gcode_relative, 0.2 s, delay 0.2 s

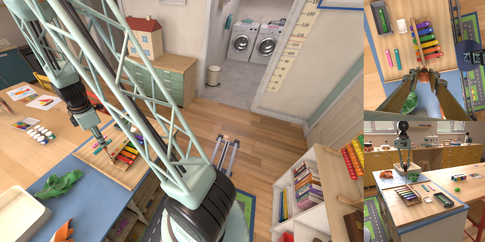R 640 -117 1006, 1 0 -100, -94 35 -1, 32. Camera 16 137 1648, 32 -65 -69, -90 -44 0

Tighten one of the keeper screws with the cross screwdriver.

G91 G1 X-1.2 Y1.1 Z0.0 A0.2 B0.0 C-17.2 S0.2
